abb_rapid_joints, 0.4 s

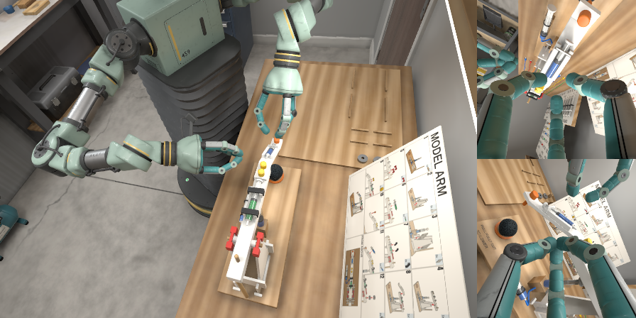R joints 49 68 -43 115 -87 42 -149, 535 -220 226, 55 76 -34, 82 -42 39, 0, tips 0 -8 146, 6 4 147, -7 4 147. L joints 101 13 -86 84 -104 70 141, 577 -117 260, 26 -56 -79, 13 83 -54, 29, tips 0 22 146, 19 -11 146, -20 -11 146. Torso joints 361. Base. Camera 897 -456 799, -49 33 -81, 69 71 -13
T_ROB_R: MoveAbsJ [49.4,68.1,-43.1,114.9,-87.2,41.9,-149.4], vmax, fine, tool0;
T_ROB_R: g_MoveTo 0.0;
T_ROB_R: Set_thumb [0.0,-7.6,146.2];
T_ROB_R: Set_index [6.2,3.9,146.8];
T_ROB_R: Set_middle [-6.8,3.5,146.9];
T_ROB_L: MoveAbsJ [101.4,12.9,-86.5,83.7,-104.0,69.6,140.9], vmax, fine, tool0;
T_ROB_L: g_MoveTo 29.0;
T_ROB_L: Set_thumb [0.0,22.4,146.3];
T_ROB_L: Set_index [19.4,-11.2,146.4];
T_ROB_L: Set_middle [-19.7,-11.2,146.0];
Set_torso [360.6];
Set_base [0.0,0.0,0.0];

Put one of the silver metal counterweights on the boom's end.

T_ROB_R: MoveAbsJ [49.4,68.1,-43.1,115.0,-87.2,41.8,-149.4], vmax, fine, tool0;
T_ROB_R: Set_thumb [0.0,-3.1,144.1];
T_ROB_R: Set_index [2.3,1.9,143.9];
T_ROB_R: Set_middle [-1.9,0.4,144.3];
T_ROB_L: MoveAbsJ [103.7,12.3,-85.5,82.0,-102.3,71.8,139.1], vmax, fine, tool0;
T_ROB_L: Set_thumb [0.0,22.4,146.2];
T_ROB_L: Set_index [19.4,-11.3,146.3];
T_ROB_L: Set_middle [-20.6,-11.6,146.0];
Set_base [-0.1,0.2,0.0];
